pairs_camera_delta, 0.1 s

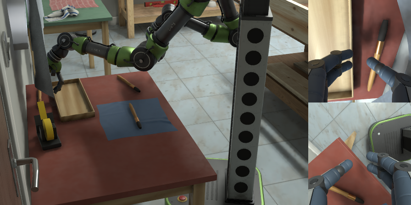R 6 -223 2165, 1 89 46, 95 13 -27, 24, tips 0 -21 145, 12 20 147, -12 20 147. L -453 -59 1930, -12 87 47, -96 2 -27, 24, tips 0 21 145, 12 -20 146, -12 -20 147. Base. Camera 1650, -1 -89 -46

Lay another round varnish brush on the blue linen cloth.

R: thumb thumb_x=+0 thumb_y=+0 thumb_z=+0 index index_x=+0 index_y=+0 index_z=+0 middle middle_x=+0 middle_y=+0 middle_z=+0 | L: position x=-33 y=+8 z=+8 rotation rx=+3.1 ry=+1.8 rz=-1.4 grip=+2 thumb thumb_x=+0 thumb_y=+1 thumb_z=+0 index index_x=+0 index_y=-2 index_z=+0 middle middle_x=+0 middle_y=-2 middle_z=+0 | base forward=+0 left=+0 turn_left=+0.0
